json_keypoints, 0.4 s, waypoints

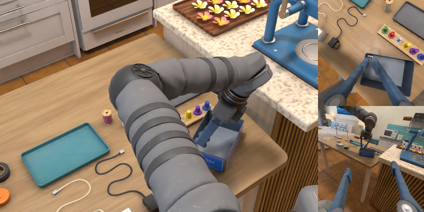R 400 -249 146, 53 83 -18, 82 -45 34, 124. L 563 172 80, 4 39 -92, 85 -49 -17, 12. Camera -195 350 935, 72 -6 -69, -10 -99 -2
{"right": {"points": [337.0, -348.4, 167.6, 341.1, -216.4, 121.3, 459.7, -281.3, 170.8]}, "left": {"points": [558.6, 125.1, 190.0, 577.0, 164.6, 77.1, 549.9, 180.3, 82.6]}}

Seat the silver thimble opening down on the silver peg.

{"left": {"points": [581.5, 159.7, 161.1, 585.3, 174.8, 41.0, 558.1, 190.4, 46.3]}}
